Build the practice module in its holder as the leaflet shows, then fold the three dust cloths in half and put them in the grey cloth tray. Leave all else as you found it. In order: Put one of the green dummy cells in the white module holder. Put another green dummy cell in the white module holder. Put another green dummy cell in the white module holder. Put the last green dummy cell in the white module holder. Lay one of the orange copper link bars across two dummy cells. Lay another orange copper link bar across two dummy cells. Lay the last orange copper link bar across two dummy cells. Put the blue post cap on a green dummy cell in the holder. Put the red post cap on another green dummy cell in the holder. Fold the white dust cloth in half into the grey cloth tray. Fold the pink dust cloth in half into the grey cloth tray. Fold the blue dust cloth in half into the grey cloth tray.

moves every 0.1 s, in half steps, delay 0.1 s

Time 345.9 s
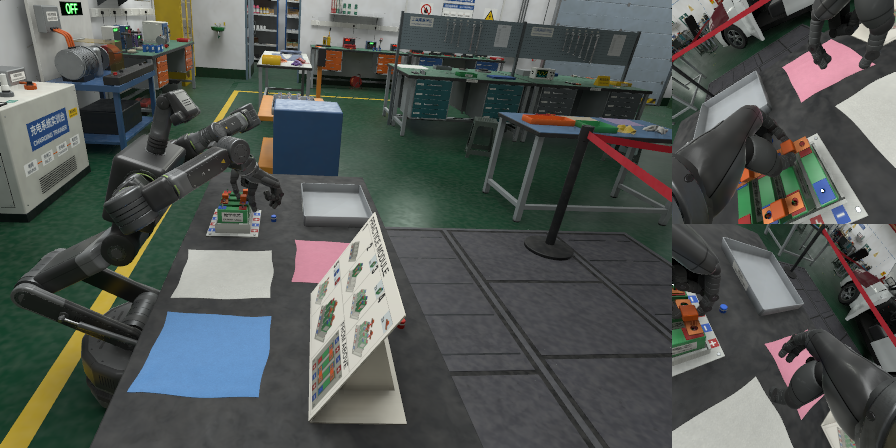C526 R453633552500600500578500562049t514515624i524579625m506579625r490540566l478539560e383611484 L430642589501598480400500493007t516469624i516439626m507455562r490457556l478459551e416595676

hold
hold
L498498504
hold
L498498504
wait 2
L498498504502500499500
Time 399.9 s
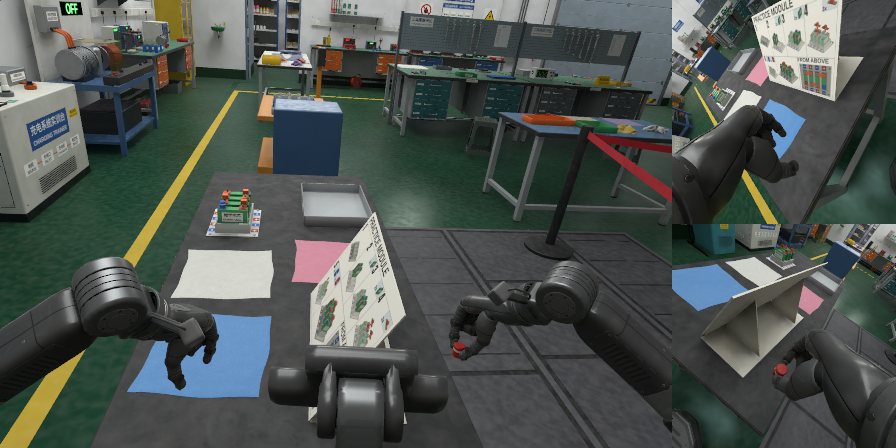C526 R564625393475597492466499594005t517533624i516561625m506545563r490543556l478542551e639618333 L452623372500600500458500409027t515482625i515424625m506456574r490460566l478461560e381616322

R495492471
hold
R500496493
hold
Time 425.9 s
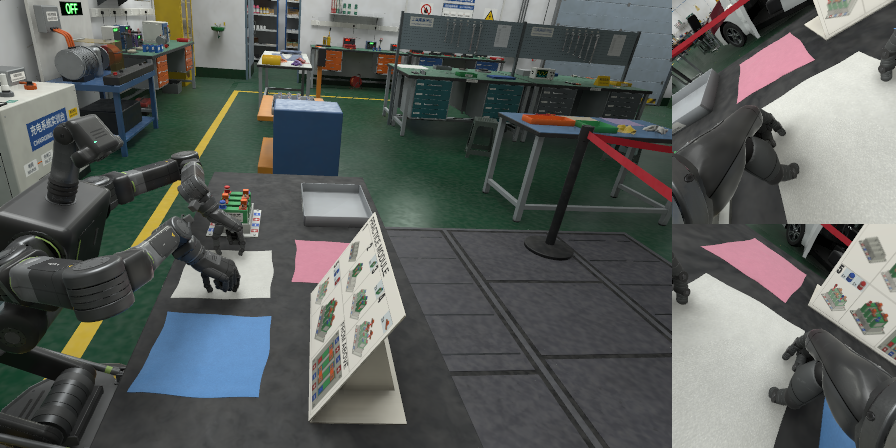C526 R434670493499598518599499511032t514514624i515579625m506543574r490541566l479539559e403611403 L428670542503598483401501488032t514486624i515421625m506456574r490460566l478461560e373629622

Rt501514498i501487498m500500498r500500498l500500499 L497502500t501490499i501510499m500500498r500500498l501499499
R496502498t502523496i502478496m500500497r500500497l500500497 Lt501497500i500503500m501500500r500499500l501500500
R499502498t502524496i502481496m500500497 Lt501487499i501510499m500500498r500499499l501500499
Rt500497501i499508502m500500502r500500501l500500502 Lt501499500i499500500m500500501r500500501l500500501
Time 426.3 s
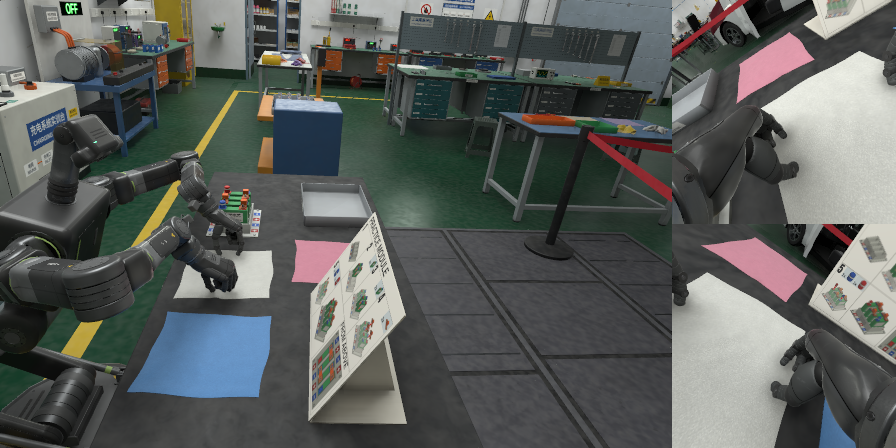C526 R433671493499598517599499511009t516529623i517562623m507543572r490541564l479539557e403611403 L428670542503598483401501489028t515484624i515426625m506456574r490460565l479461559e373629622

R500500500t499485503m500500502l500500502 L499502498t501491499i501507499m500500499r500500499l500500499
Rt499482503m500500502 Lt500497500i499496501m500500501r500500501l500500501
Rt499484502i499508501m500500501l500500501 Lm500500501
Rt499486501i499506500 L500504500t500496500
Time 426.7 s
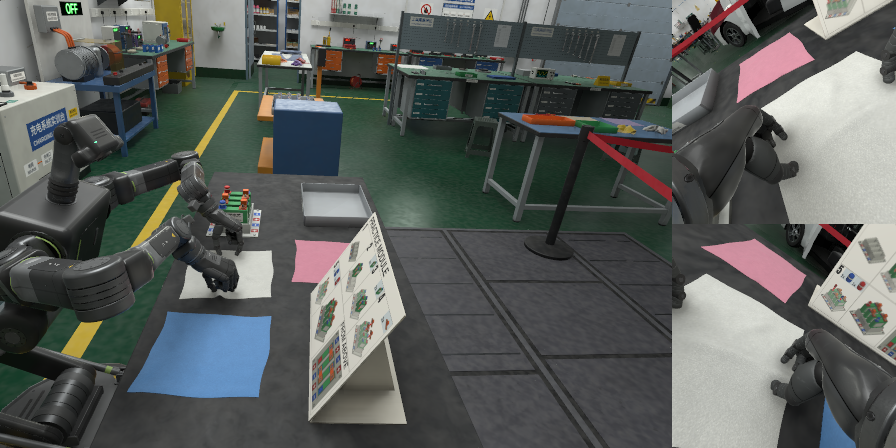C526 R434670493500598518599498511019t516524624i515572625m507543573r490541566l478539559e403611403 L428670542503598483401501488026t515483624i515429625m506456573r490460566l479461559e373629622

Lt501496500i500498500
Rt498488500 Lt501495500
Ri500499500 Lt501494500
Rt499498500i500498500 Lt501497500i500502500
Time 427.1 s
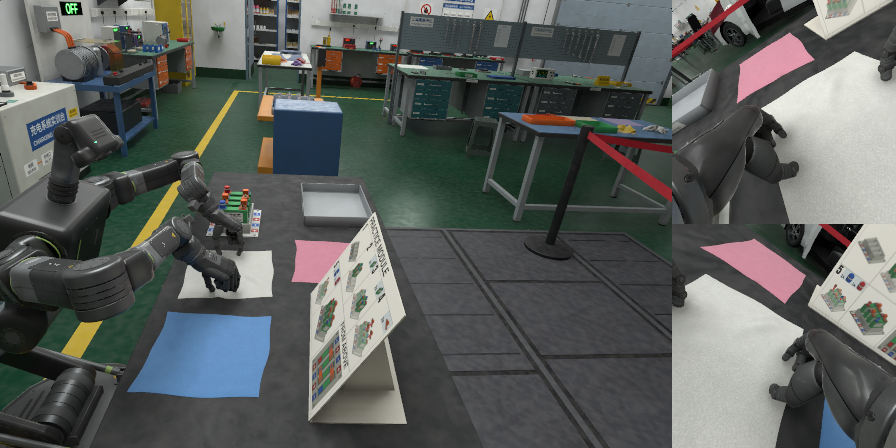C526 R434670493500598518599498511027t515518624i515577625m507543574r490541566l478539560e403611403 L428670542503598483401501489028t515483624i515426626m506456574r490460566l479461560e373629622

Rt500511499i501490499m500500499r500500499l501500499 Lt501490499i501509499m500500499r500500499l500500499
Rt502525495i503477495m500500497r500500497l501500497 L499502498t500499500i500502500m500500501r500501500
Rt503538488i505467488 Lt501487498i501510498m500500499r500500499l500500499
Rt503536486i504470487m500500497r500500497l501500497 L502504499t500498500i499500500m500500501r500500501
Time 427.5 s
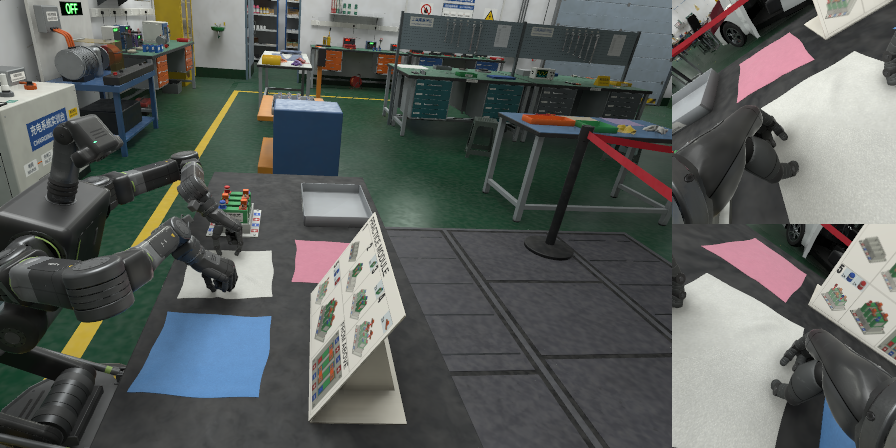C526 R433671493499598517599499511004t516533622i517560623m507543572r490541564l479539558e403611403 L428670542503598483401501488024t515483625i516430625m506457574r490460566l478461559e373629622

R497500500t501518493i501486494m500500497r500500497l501501498 Lt501485497i501512497m500500499r500500499
R497502500t500509497i499494498m500500497l501501498 L500502500t500497500i499499501m500500501r500500501
Rt500504500i499498501m500500497r500500497l500500498 Lt501484497i501510497m500500498r500500498l501500499
Rt500501501i500500502m500500497l500500498 L500502500t500498500i499497501m500500501r500500501l500500501
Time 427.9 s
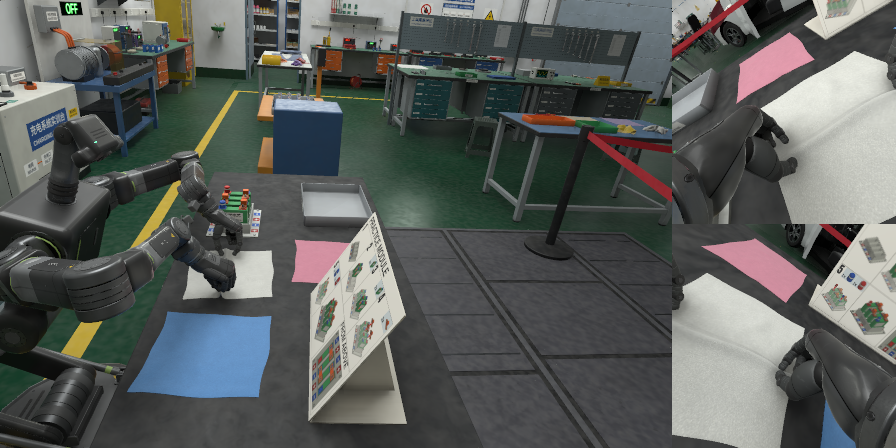C526 R433671493500598518599498511000t516540621i517555621m507543569r490541561l479540555e403611403 L428670542503598483401501488016t515478624i516437624m506457574r490460566l478461559e373630622

Rt499499502i499502502m500500497r500501497l500500498 L499504498t500499501i499493501l500500501
Rt499498501i499502501m500500499r500501499 Li499494502m500500501r500500501l500500501
R499504498t499494501i499505501m500500502r500500502l500500502 Lt500497500i500503500m500500499r500500499l501500499
Rt499489502i499509502m500500507r500499504l500499503 L499506498t500500501i500500501m500499500r500500499l501500500
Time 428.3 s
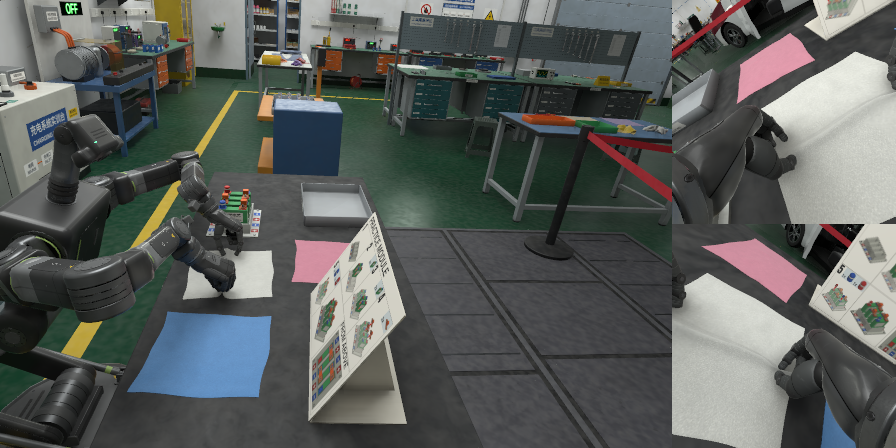C526 R433671493500598518599498511000t516540622i516557623m507544566r490541558l479540553e403611403 L428670542504598483401502488013t515473624i515433625m506457574r490460566l478461560e373630622

Rt499488502i499510502l500499503 Li500499500m500500501
Rt498486503i498511503m499500505 L499504498m500500501
Rt498487502i498511502r500500502l500500502
Rt498492502i498506502m500500502r500501504l500500504 Lt500497500i500502500
